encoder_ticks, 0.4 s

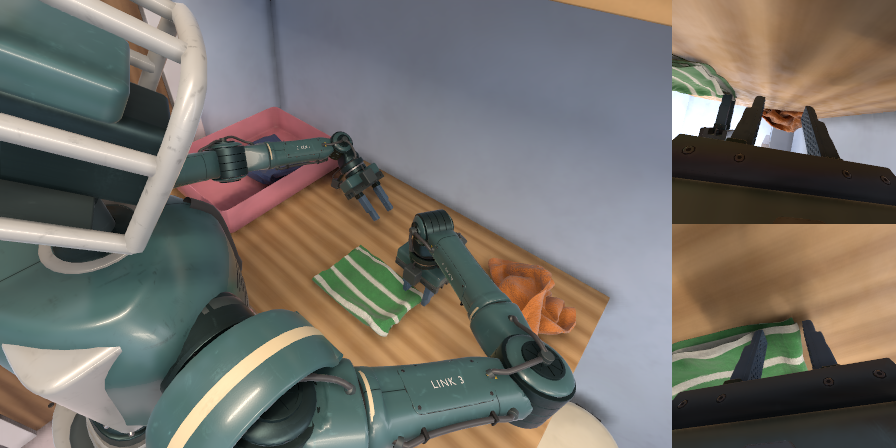R joints 74 36 -88 92 -105 85 63, 479 -166 781, 0 -5 -100, -11 -99 5, 44. L joints 64 15 -63 37 -65 71 93, 607 45 805, -3 -81 -58, 100 -3 0, 45. Torso joints 331. Base. Camera 19 -340 1475, 50 47 -72, 70 -72 2
2884,2457,1043,3100,851,3014,2770,44,2779,2218,1327,2471,1308,2859,3101,45,331,0,0,2048

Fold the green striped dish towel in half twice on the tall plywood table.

2881,2456,1041,3096,848,3009,2768,44,2779,2218,1327,2471,1308,2859,3101,45,331,0,0,2048
